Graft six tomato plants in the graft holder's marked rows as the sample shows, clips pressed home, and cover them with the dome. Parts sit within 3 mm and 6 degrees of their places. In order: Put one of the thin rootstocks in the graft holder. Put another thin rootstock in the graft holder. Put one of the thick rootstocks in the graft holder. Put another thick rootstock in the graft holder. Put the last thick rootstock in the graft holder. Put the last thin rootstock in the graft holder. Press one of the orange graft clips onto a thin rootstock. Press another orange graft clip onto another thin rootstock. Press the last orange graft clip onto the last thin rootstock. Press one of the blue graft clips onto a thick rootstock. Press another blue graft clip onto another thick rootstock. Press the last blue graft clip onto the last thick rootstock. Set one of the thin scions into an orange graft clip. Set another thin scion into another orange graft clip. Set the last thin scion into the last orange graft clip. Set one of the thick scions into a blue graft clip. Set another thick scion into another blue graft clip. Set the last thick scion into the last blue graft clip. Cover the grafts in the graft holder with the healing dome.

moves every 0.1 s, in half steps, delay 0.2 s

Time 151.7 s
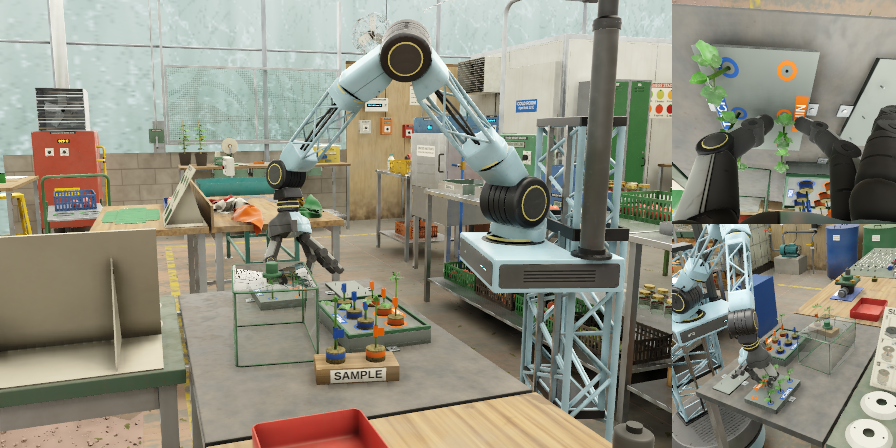C510 R470599628506598481595500531027t500474676i530623659m500524679r470624657e540457594

hold
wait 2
R500504500t500504500i500502498m500495500
R501506498t500506500m500494500
R503506500m500493500
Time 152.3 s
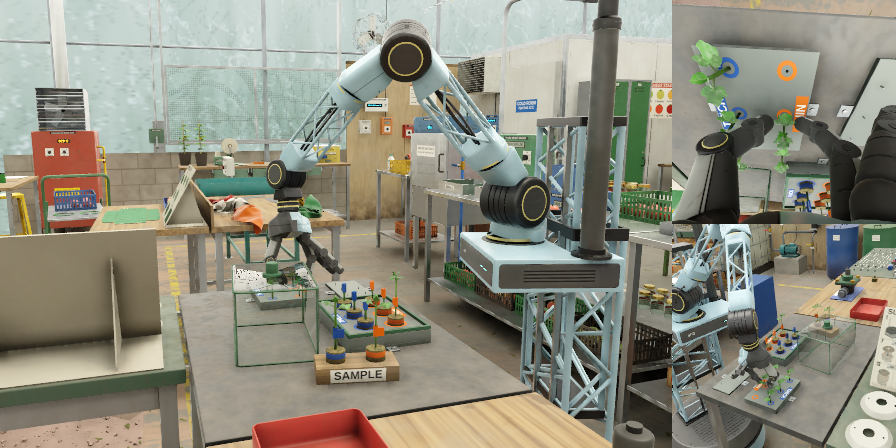C510 R470599628506598481595501531027t500474676i530622659m500524679r470624657e541457594

R502506501t500506500m500493499
Rt500505500m500493499
R499506502t500505500m500494500
R500502500t500505500m500495500
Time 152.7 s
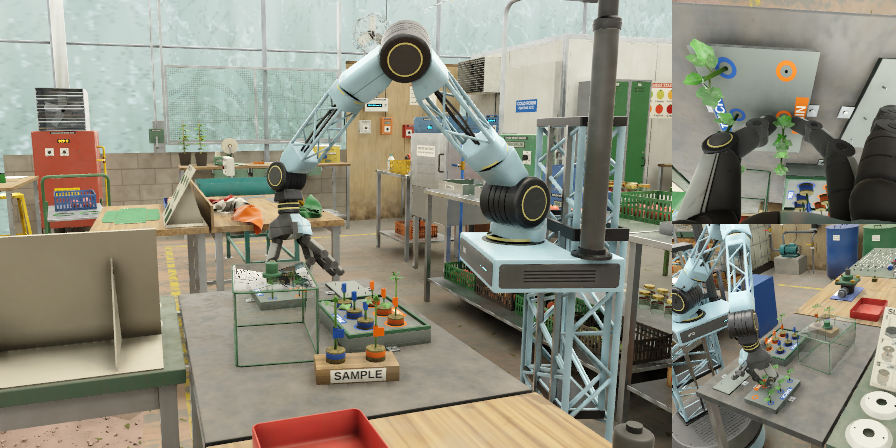C510 R470601627506598481595501531012t500480676i530622660m500516678r470624657e540458594

Rt500505500m500495500
Rt500505500m500495500
Rt500506500m500499500
Rt500502499m500495498r500499501
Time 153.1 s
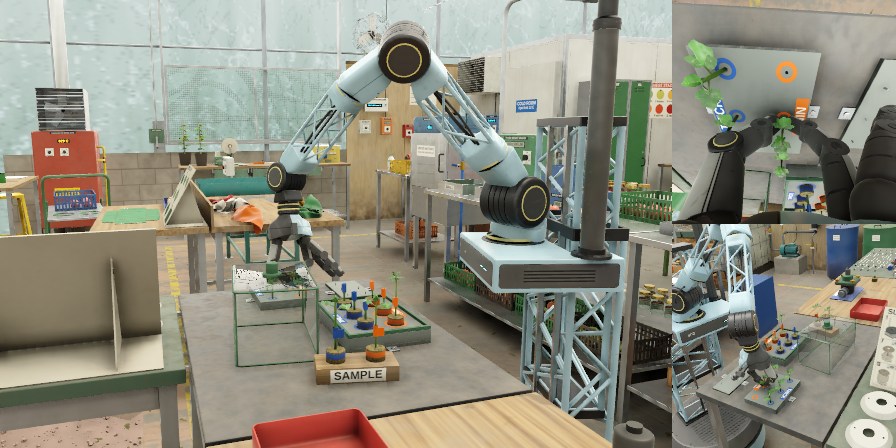C510 R470601627506598481595501531001t500486676i530622660m500510678r470624657e540458594

Rt500504498i500499501m500491496r500493506
Ri500495504
R500498500t500506498i500493505m500490496r500492506
R500486500i500493505r500492506
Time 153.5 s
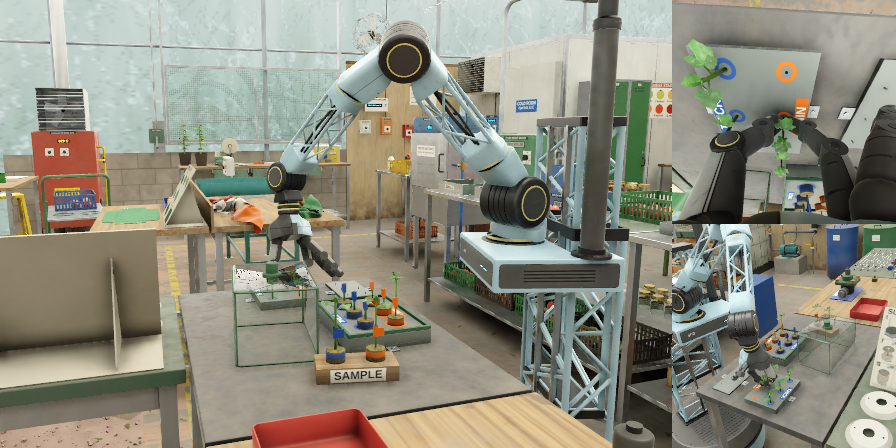C510 R470601627506598481595501531000t500487676i530620661m500509678r470621660e540458594

R500470500i500492505r500492506
R500450500t500505498i500492505r500492505
R503436495i500492505r500492505
R517424480501498498500i500492505r500493504e554464489
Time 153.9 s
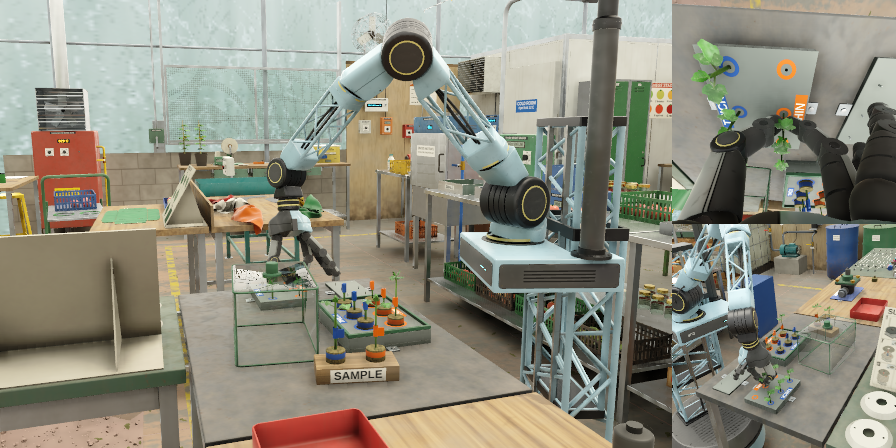C510 R470597628506598481595501531000t500487676i530611668m500509678r470611667e541456594

R534420462502500497500i500493504r500493504
R553432442501500496500i500496502m500492497r500496502
R567448429501500496500m500491497
R573462424501500496500r500499501
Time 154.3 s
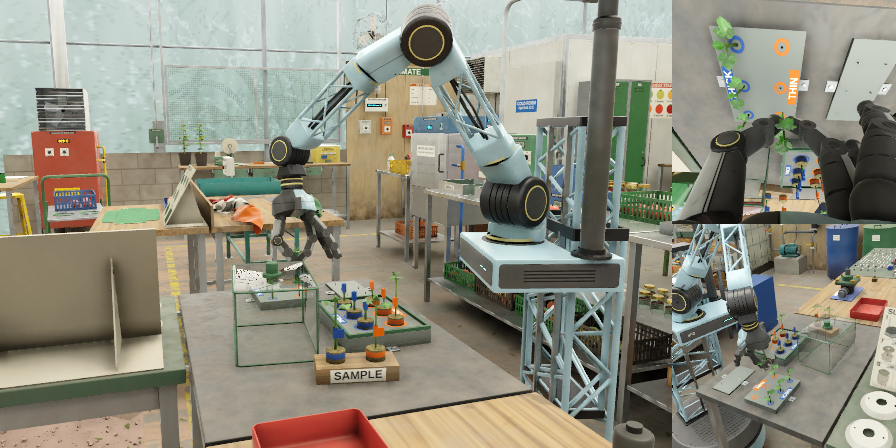C510 R475582622507598482595499531000t500487676i530602673m500509678r470602673e552449593

R576470419502500494500m500491496
R577476417i500499500r500499501
R577478417501498496500
R579480419i500501500m500492497
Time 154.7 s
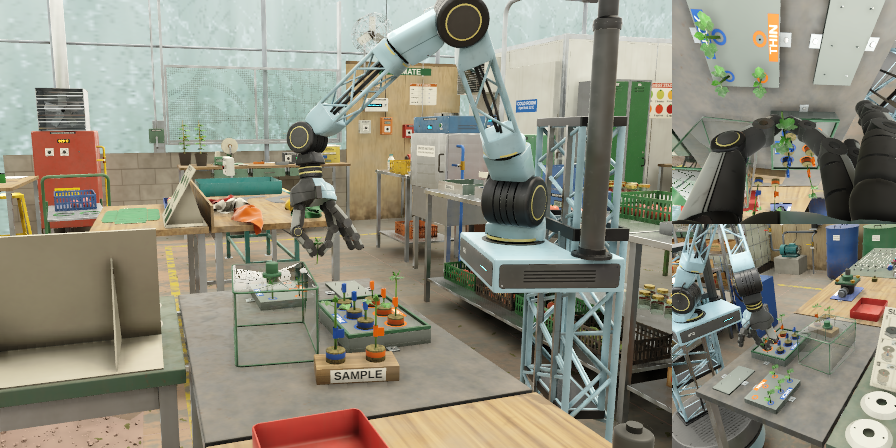C510 R490574607509598482595497531000t500487676i530601673m500509679r470601673e570440591

R579484419501500496500t500504498i500504498m500493497r500502498
R577486417501500496500m500492497r500503498
R577488417501500496500t500505498m500491496r500502498
R577492417501500496500i500499500r500499500
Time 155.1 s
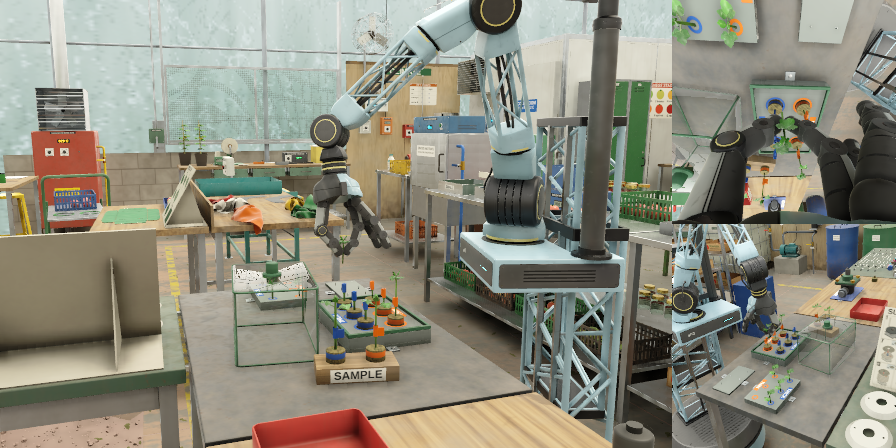C510 R506571590511598483595495531000t500487676i530602673m500509679r470601673e587433595

R577496422501500496500i500498501
R565504431501500496500i500498501r500499501
R551512448i500498501r500499501
R529518469498500496500
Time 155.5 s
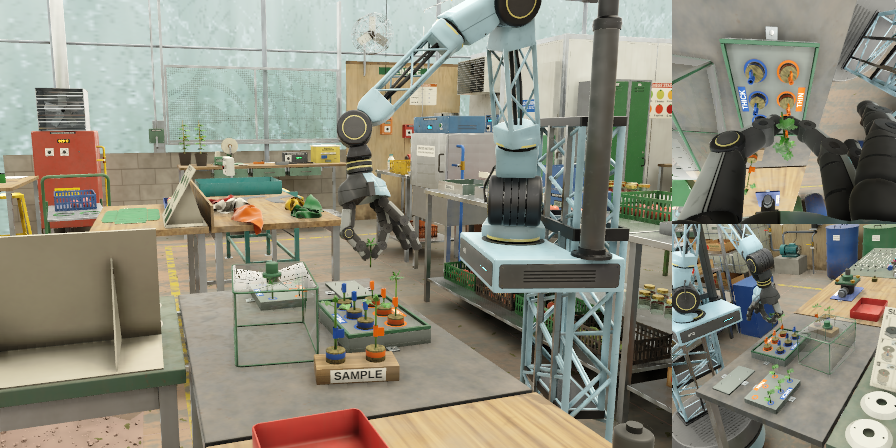C510 R522569574513598484595492531000t500487676i530602673m500509678r470601673e599429600

R512520486m500492497
R501514498t500504498i500503499m500493497r500502499
R500508500t500503499i500505497m500494498r500505497
Ri500506497r500507496
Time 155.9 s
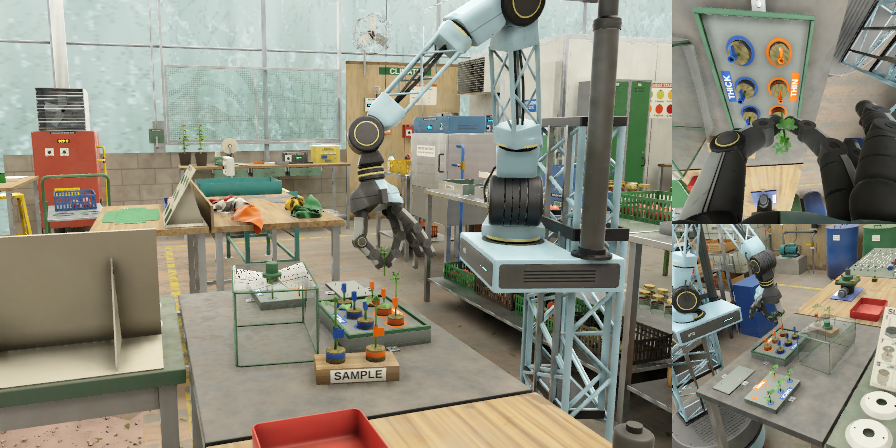C510 R527573568515598484595491531000t500487676i530601673m500509679r470601673e601429599

Ri500506497r500506496
Rr500505497
hold
hold
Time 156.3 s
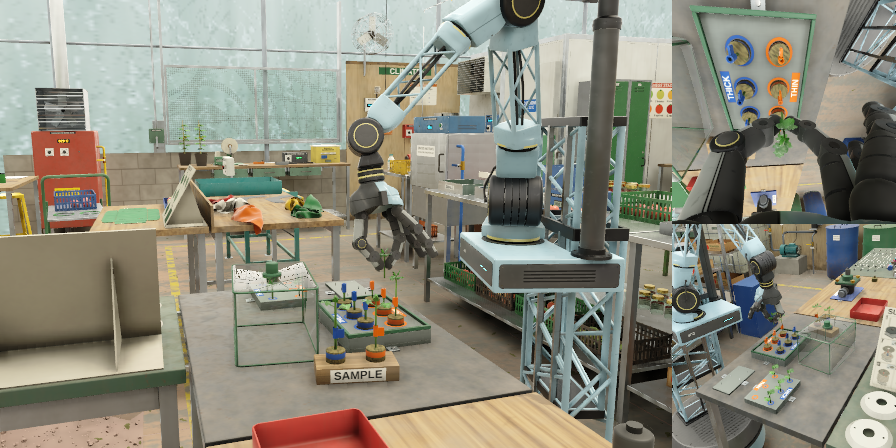C510 R527574568515598484595491531000t500487676i530608669m500509679r470607669e600429598

R499512502501500498500i500501499m500494497e494508477
R498524503502500497500
R497530500
R499526502
